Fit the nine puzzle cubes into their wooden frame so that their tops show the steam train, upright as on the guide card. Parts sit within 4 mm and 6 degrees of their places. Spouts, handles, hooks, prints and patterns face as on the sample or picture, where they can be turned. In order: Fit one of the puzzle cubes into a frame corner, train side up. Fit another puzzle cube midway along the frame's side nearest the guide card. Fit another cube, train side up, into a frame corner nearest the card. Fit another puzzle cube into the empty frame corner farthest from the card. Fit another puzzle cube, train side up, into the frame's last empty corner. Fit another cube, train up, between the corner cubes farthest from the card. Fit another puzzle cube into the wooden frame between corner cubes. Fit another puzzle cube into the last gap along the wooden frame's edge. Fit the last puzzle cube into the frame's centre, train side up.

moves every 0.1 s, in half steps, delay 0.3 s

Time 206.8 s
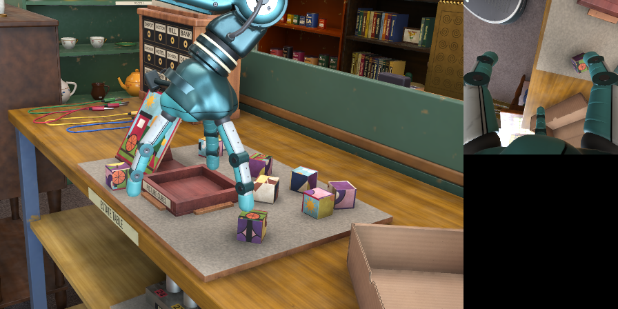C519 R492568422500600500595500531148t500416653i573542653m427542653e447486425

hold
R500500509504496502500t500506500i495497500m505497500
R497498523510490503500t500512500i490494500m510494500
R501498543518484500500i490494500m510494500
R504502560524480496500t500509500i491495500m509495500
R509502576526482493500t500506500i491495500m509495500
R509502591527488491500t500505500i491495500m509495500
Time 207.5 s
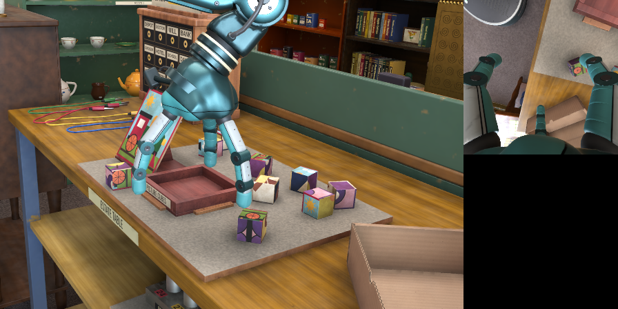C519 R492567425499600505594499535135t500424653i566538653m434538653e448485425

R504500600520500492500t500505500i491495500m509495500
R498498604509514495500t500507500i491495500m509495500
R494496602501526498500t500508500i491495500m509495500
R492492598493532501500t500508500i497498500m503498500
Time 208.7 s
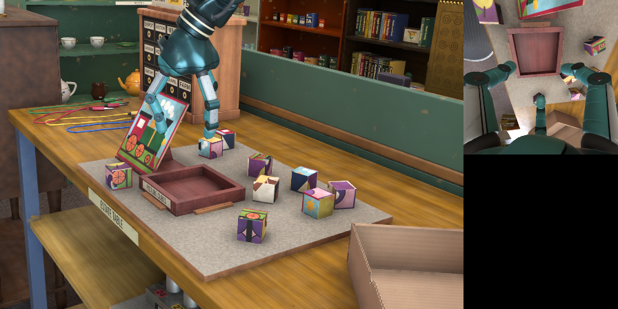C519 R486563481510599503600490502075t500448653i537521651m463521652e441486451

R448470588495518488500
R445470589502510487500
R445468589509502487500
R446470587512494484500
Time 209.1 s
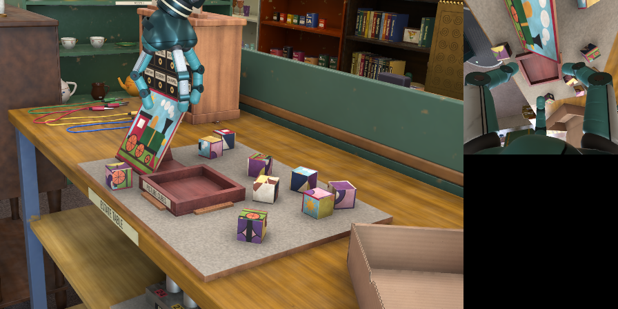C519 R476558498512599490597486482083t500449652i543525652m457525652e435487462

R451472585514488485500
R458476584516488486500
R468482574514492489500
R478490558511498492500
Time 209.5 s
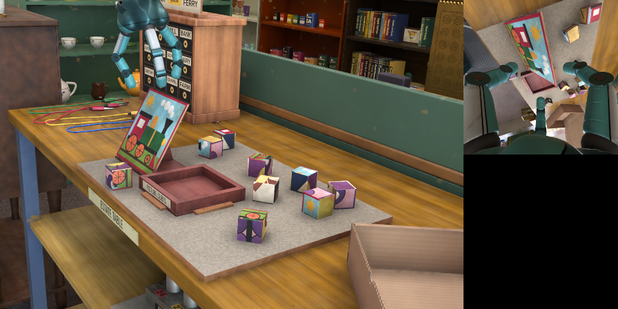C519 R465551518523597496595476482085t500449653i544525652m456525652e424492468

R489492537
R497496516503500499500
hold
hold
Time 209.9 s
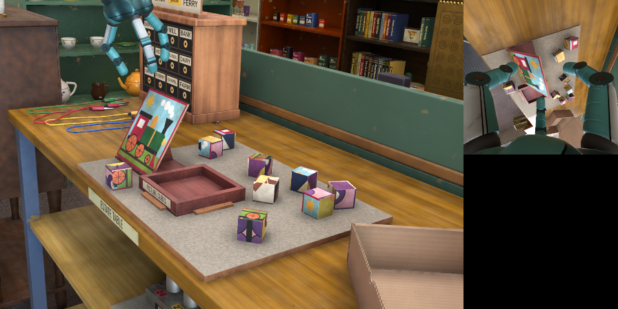C519 R459548532531595505594471483085t500449653i544525652m456525652e418492474

R501500498
hold
B500500499
B500500492
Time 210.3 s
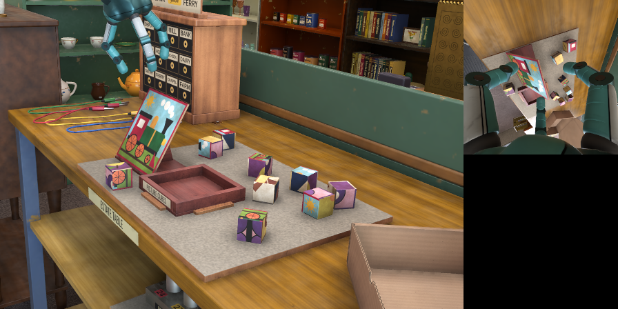C519 R459547533530595506594471483085t500449653i544525652m456525652e418491475

B500500480
R501500498 B500500466
R503500497 B500500454
B500500443
R503500497 B500500434
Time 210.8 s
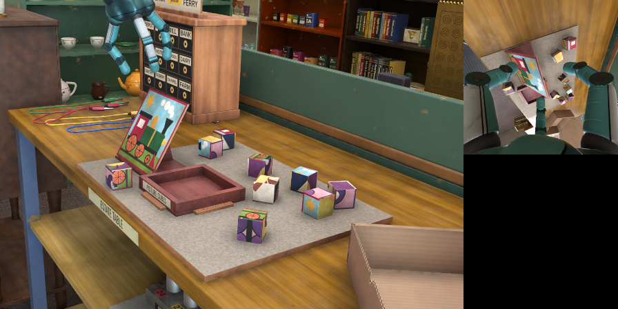C519 R461548531531595505594471481085t500449653i544525652m456525652e419491473

B500500428
B500500424
B500500422
B500500423
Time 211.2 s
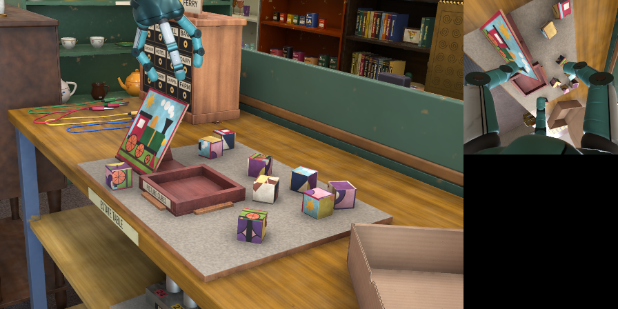C519 R479548513531595500590471467085t500449653i544525652m456525652e427491463

B500500426
B500500431
B500500439
B500500449
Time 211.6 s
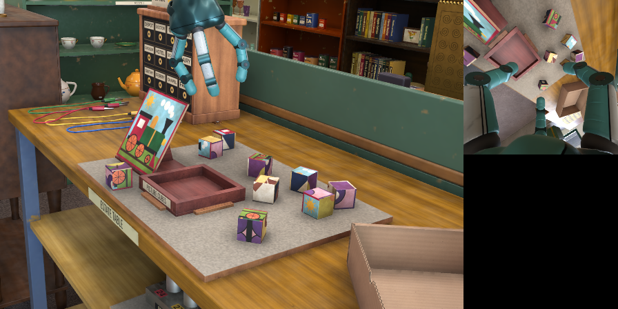C519 R497548483530595493580471447085t500449653i544525652m456525652e436491446

B500500460
R498498502 B500500473
B500500487
R499500504 B503500502
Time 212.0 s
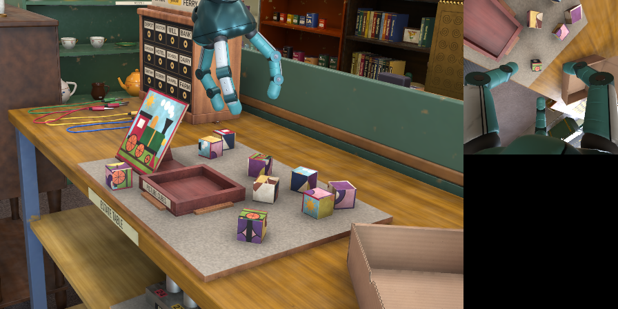C519 R507548457528595488569471434085t500449653i544525652m456525652e440491431

B509500517
B517500532
R504502501 B524501546
R506504501500500500500 B531502557
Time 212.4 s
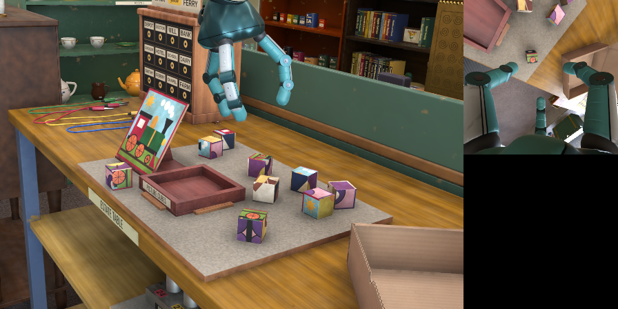C519 R509547450528595487566471430085t500449653i544525652m456525652e441492427

R504504504 B536502566
B539503570
B541503575
B541503575
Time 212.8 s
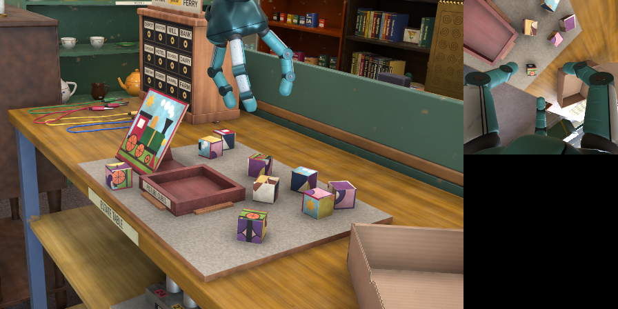C519 R512547466530595490574471439085t500449653i544525652m456525652e448492435

B540503572
B537502566
B532502558
B526502547
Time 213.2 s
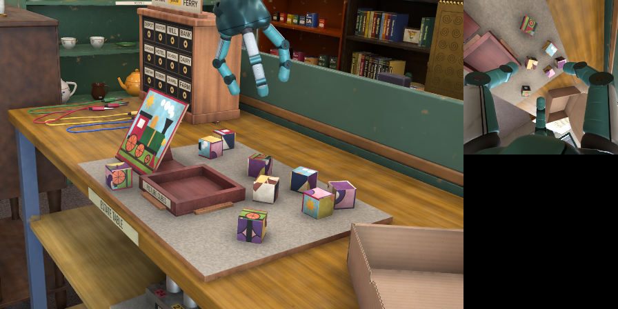C519 R515548494531595497585471456085t500449653i544525652m456525652e458492450

B519501535
R497496497 B511501519
hold
hold
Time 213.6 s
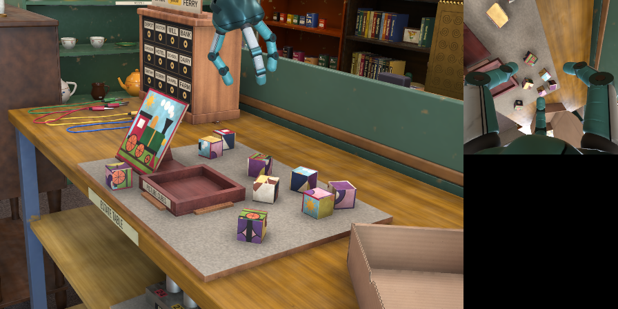C519 R513548518531595502592471472085t500449653i544525652m456525652e464492464

R498498495
hold
hold
hold
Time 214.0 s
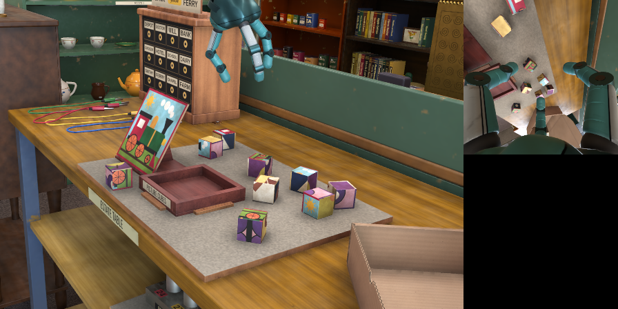C519 R512548522531595503592471475085t500449653i544525652m456525652e465492467

hold
hold
hold
B500500500 E505504
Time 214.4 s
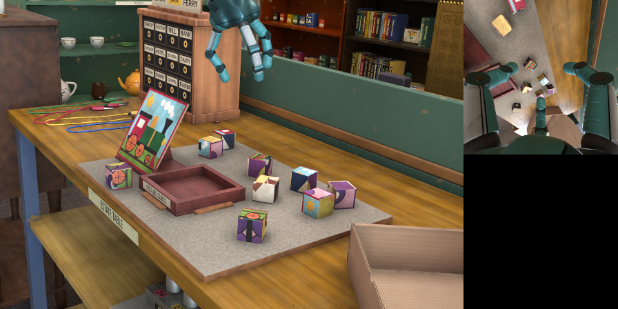C519 R512548521531595503592471475085t500449653i544525652m456525652e465492466

E525519
E551538
E570552
E569551
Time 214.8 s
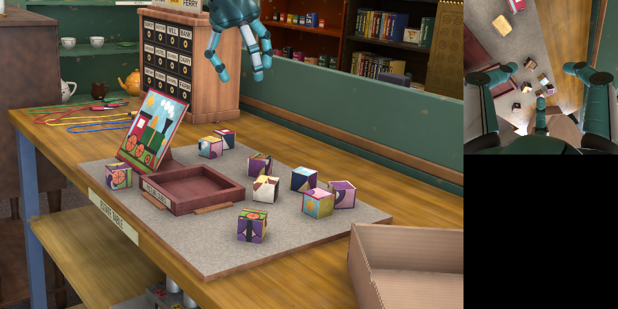C519 R511548521531595503592471475085t500449653i544525652m456525652e465492466

E547535
hold
hold
hold
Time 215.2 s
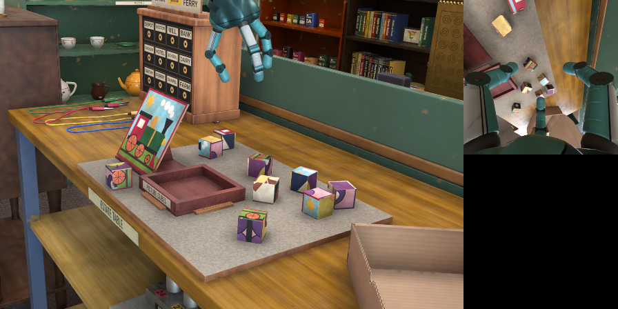C519 R512548521531595503592471475085t500449653i544525652m456525652e465492466

hold
hold
hold
R487496494
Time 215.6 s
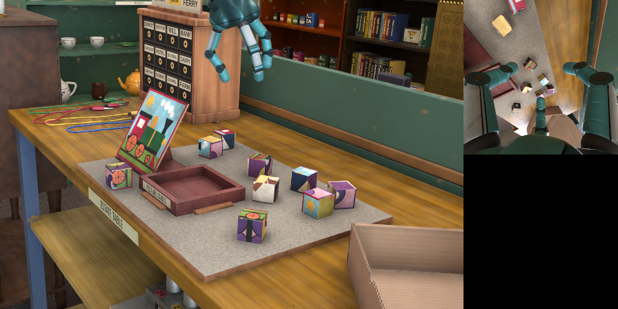C519 R512548521531595503592471475085t500449653i544525652m456525652e465492466

R471492491503498497500
R452494486505496494500
R436498480508496491500
R417504475510494488500
R407510472511492483500
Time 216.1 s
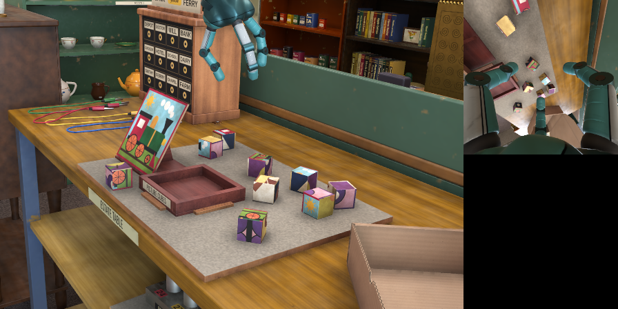C519 R508547520532594505592470476085t500449653i544525652m456525652e463495465

R402514468510488482500
R402518465508482484500
R403522466504478485500
R405524468502478486500
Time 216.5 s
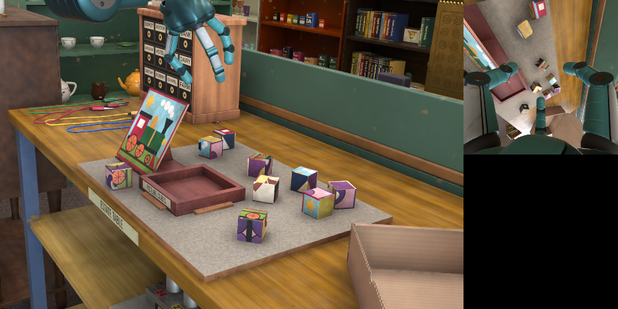C519 R490548515541590514590462478085t500449653i544525652m456525652e448509455

R406526469500478484500
R408530470498476483500
R407532472498476483500
R407534472499476486500
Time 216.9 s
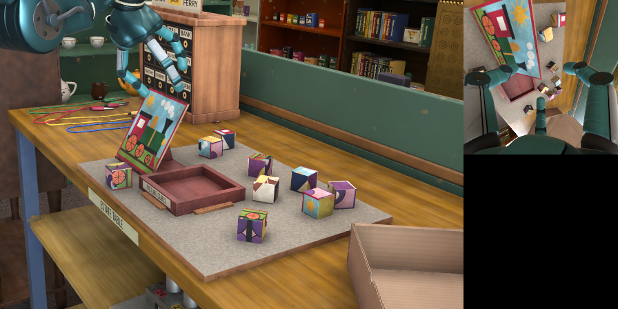C519 R470552508548584523587452490085t500449653i544525652m456525652e432519440

R408538470500478487500
R411542470502480486500
R414546472500482487500
R421550473501484490500
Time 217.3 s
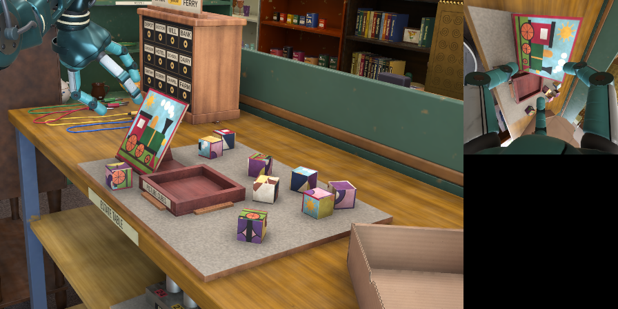C519 R450559502554578531581442505085t500449653i544525652m456525652e422522425

R439544480502488494500
R457534485501492496500
R478520492
R493508496500500500500
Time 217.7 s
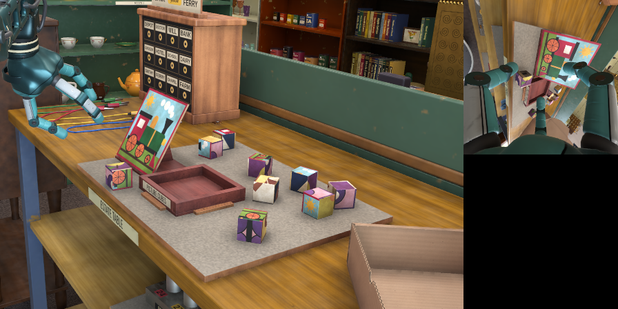C519 R433568497556573539574435514085t500449653i544525652m456525652e421522413

hold
hold
hold
hold
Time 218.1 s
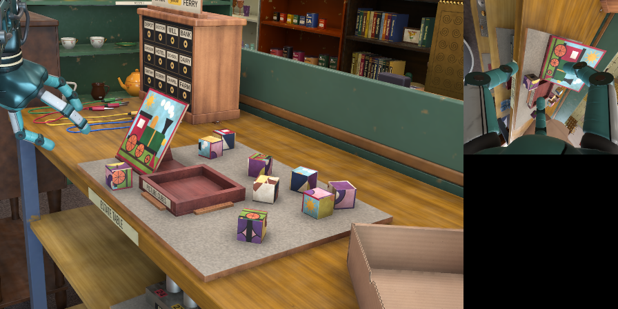C519 R429572495557572540573433515085t500449653i544525652m456525652e423522410

hold
R518498491496496502500
R535496480492490504500
R557492466487484503500
R571490458485480503500
R580490457483478502500
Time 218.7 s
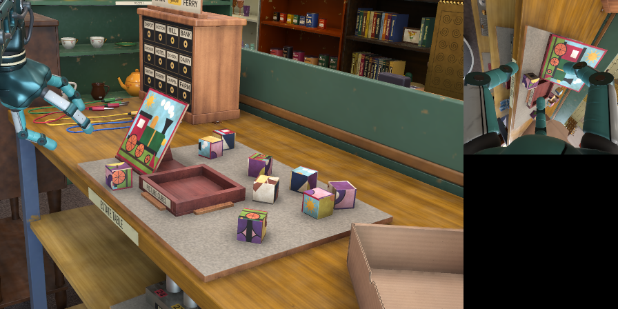C519 R431572494555573540573435518085t500449653i544525652m456525652e423522410

R577490460483476502500
R576492462487474500500
R572492464490474499500
R567494460491474498500
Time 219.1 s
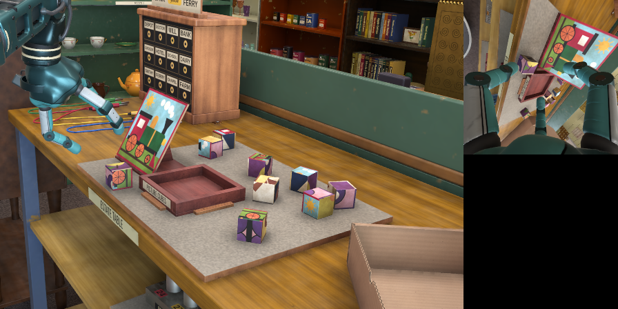C519 R446570486548579540571439536085t500449653i544525652m456525652e419521405

R565492460494472495500
R563494459495470493500
R560494459495470493500
R559494461495470493500
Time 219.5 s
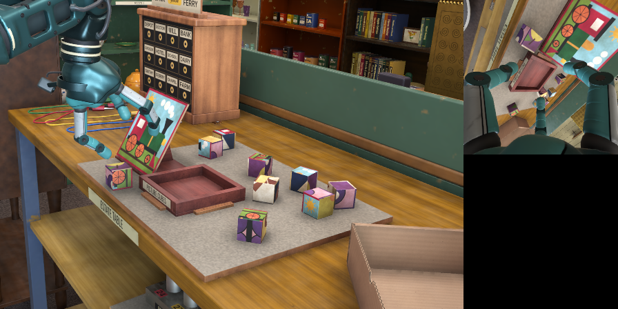C519 R460568478539582543562442553085t500449653i544525652m456525652e414521407

R559492463495468493500
R562492463494464492500
R565492463491464492500
R566494461489462494500
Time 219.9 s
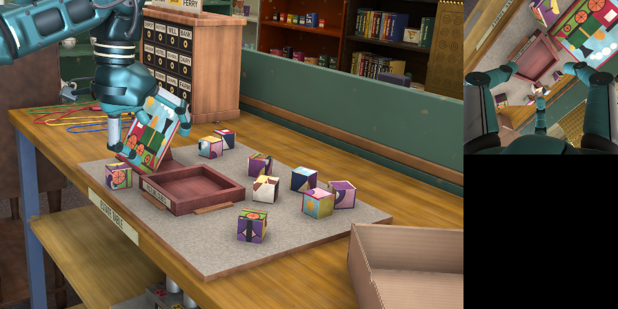C519 R473567469532581549546442567085t500449653i544525652m456525652e412521410

R567494460490460497500
R570492460487458500500
R576492459487458503500
R578492456486458507500
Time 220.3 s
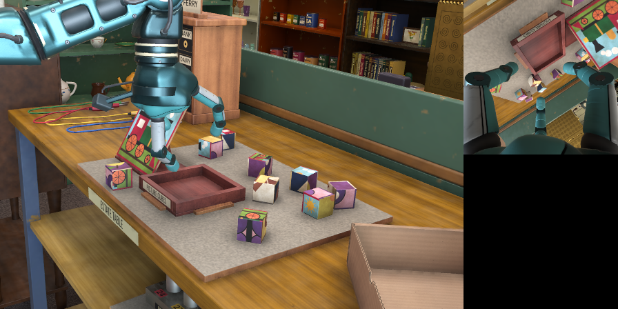C519 R486565461522583552524444580085t500449653i544525652m456525652e418522417

R580490454485460511500
R580490454486464517500
R581488453488468521500
R579486452491476524500
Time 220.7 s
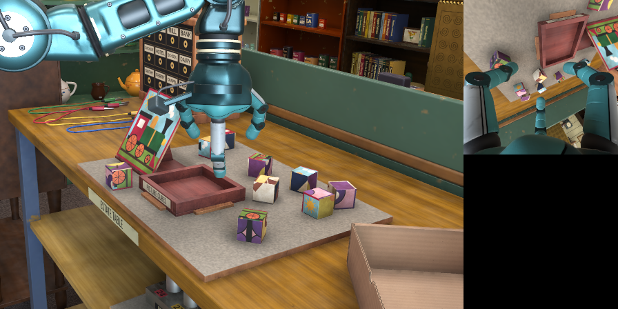C519 R502564452503588548500452588085t500449653i544525652m456525652e435521422

R575486453492482522500
R563490462494486516500
R543494473498490509500
R522498487
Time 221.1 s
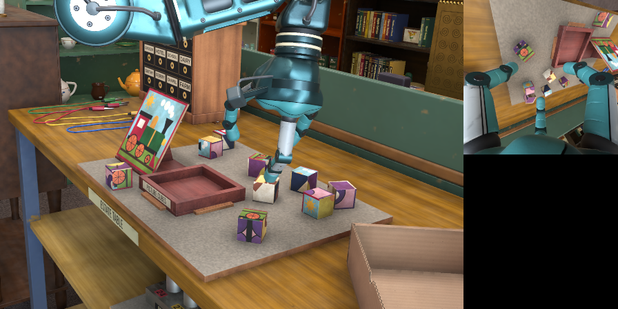C519 R518561441479589540488457590085t500449653i544525652m456525652e460513425

hold
hold
R499500502500500500500
R500500500
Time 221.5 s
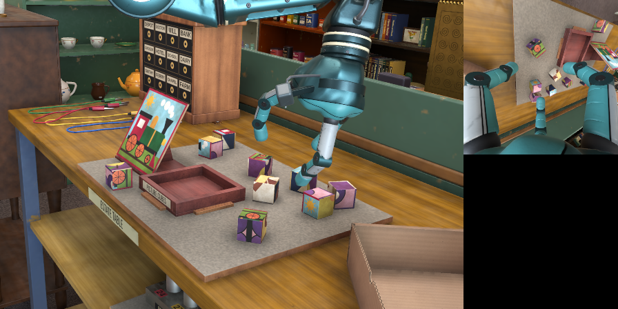C519 R526560436471588537485457589085t500449653i544525652m456525652e474504424

hold
hold
hold
R493498520501494496500
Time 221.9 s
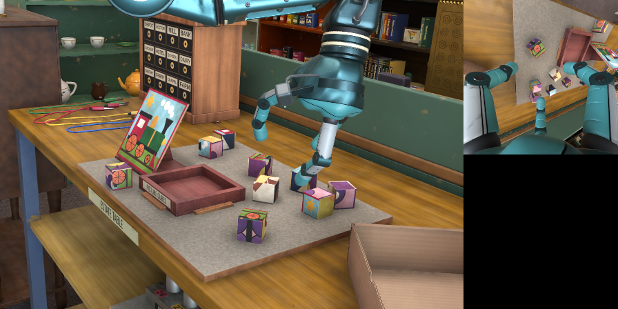C519 R526560436471588537485458589085t500449653i544525652m456525652e474504424

R487496541502488491500
R480494564503482487500
R476492579503476481500
R472492586504468477500
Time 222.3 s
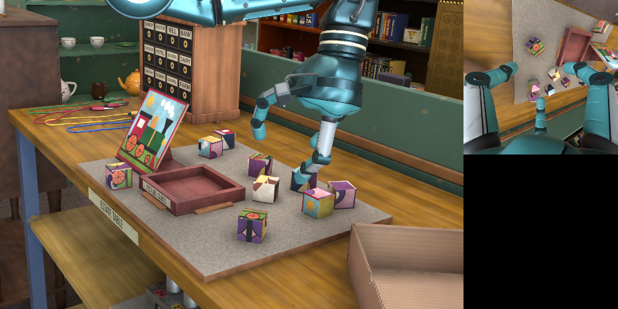C519 R525560439472589537482457589085t500449653i544525652m456525652e473504424

R471490588504464477500
R472490583504462477500
R475492580503460474500
R476492579503458474500
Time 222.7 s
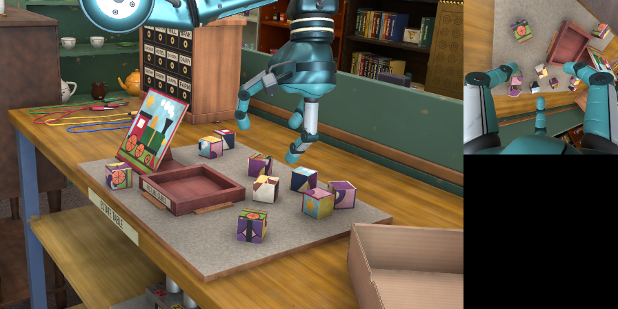C519 R520558455478592534459460582085t500449653i544525652m456525652e464509430

R476492579503458474500
R476492576500458474500
R476492576499458476500
R476492576498456475500
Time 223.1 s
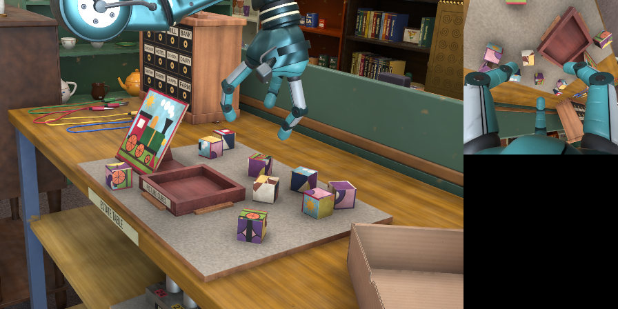C519 R515556472486594530430469565085t500449653i544525652m456525652e455513436

R476492576498456475500
R476492576496456476500
R476492576495456478500
R474492578495456478500
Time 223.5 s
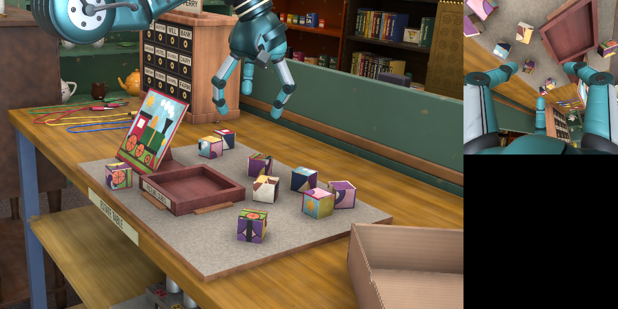C519 R510555489495597525409485539085t500449653i544525652m456525652e449515440

R475492580494458479500
R475492583493460481500
R474492585494460482500
R472492586493464484500
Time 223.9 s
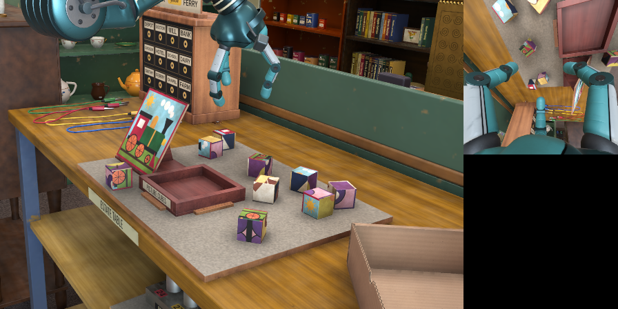C519 R505553505504598521400502508085t500449653i544525652m456525652e444515445

R475490583494468485500
R478492570496476489500
R483496551497484495500
R490496528498492496500
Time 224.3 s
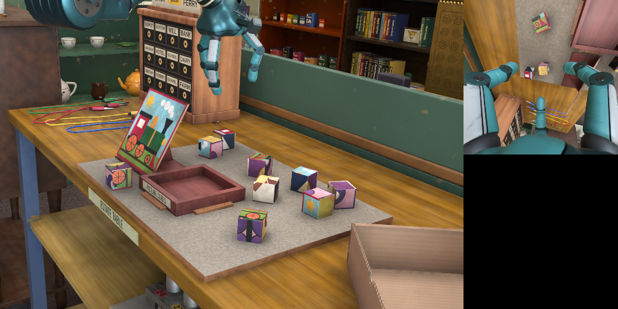C519 R500551523511598517403514480085t500449653i544525652m456525652e443512453

hold
hold
R501500498
hold
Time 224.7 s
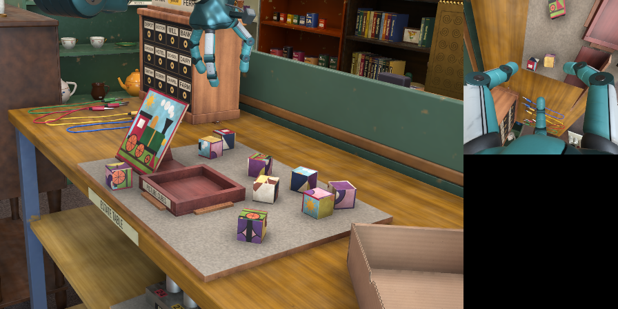C519 R497550532514598515407519469085t500449653i544525652m456525652e442508460

R500508500e500508500
R500520500e500520500
R500536500e500534500
R500546500e500542500
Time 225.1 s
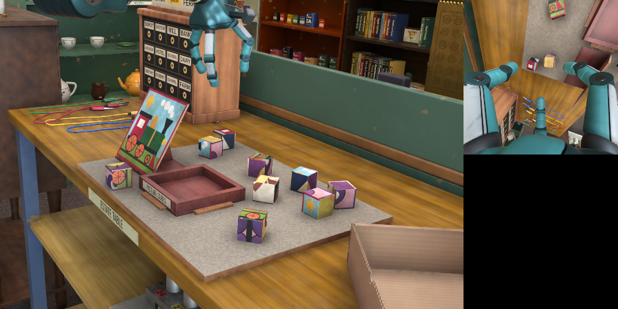C519 R497551532514598516407519470085t500449653i544525652m456525652e442509460

R501556498e501546498
R501550498e501544498
R500542500e500542500
R500538500e500542500
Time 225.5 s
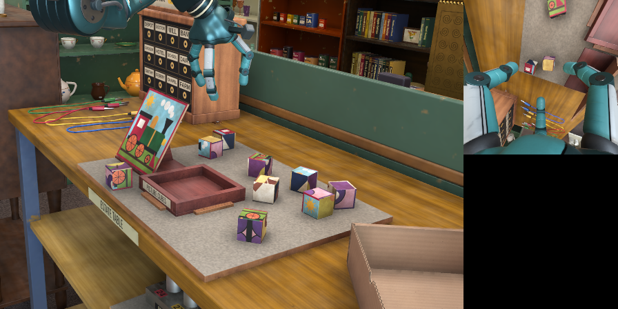C519 R497559532514598516407519470085t500449653i544525652m456525652e442515459

R500540500e500542500
R500540500e500542500
R500542500e500542500
R500542500e500542500
